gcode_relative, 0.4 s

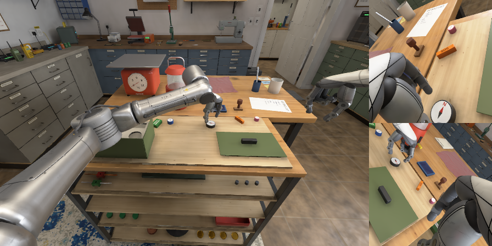R 564 -393 1043, 0 1 -100, 88 48 0, 19, tips 15 26 134, 17 76 136, 7 47 80, -11 43 71. L 737 -98 900, 0 0 -100, -70 71 0, 32, tips 13 -17 134, 17 -84 135, 7 -47 80, -11 -43 71. Base. Head 3 36. Camera 143 1 1301, 81 4 -59, 5 -100 0

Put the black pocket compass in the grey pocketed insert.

T1 G91 G1 X0.0 Y0.0 Z0.0 A0.0 B0.0 C0.0 S19.2
T2 G91 G1 X-0.1 Y0.5 Z-19.6 A0.0 B0.0 C0.0 S32.0
